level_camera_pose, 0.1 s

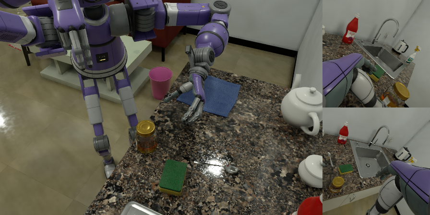R -199 350 549, 0 100 0, 34 0 -94, 96, tips 15 -12 123, 24 105 124, 6 106 125, -10 40 66. L 45 583 570, -76 44 -48, -53 1 85, 89, tips 15 5 124, 21 -99 126, 4 -99 125, -12 -100 122. Camera 694, 0 71 70, 100 1 0
R450588387500600500534500406096t500500500i500500500m500500500r500500500 L511646393424544452447501585089t500500500i500500500m500500500r500500500

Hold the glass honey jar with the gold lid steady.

R450587387m499500500 L509651391421536450446500584089m500501500
